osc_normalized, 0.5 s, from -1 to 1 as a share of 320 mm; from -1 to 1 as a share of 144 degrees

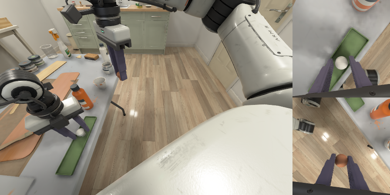R 470 -121 206, 0 0 -100, 98 17 0, 30. L 422 116 30, 0 0 -100, 17 -99 0, 42. Base. Camera 137 -40 437, 57 -34 -75, -51 -86 0

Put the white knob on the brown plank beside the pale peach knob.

[0.000, 0.000, 0.000, 0.000, 0.000, 0.000, 1.00, 0.000, 0.000, -0.004, 0.000, 0.000, 0.000, 0.97, 0.000, 0.000, 0.000]
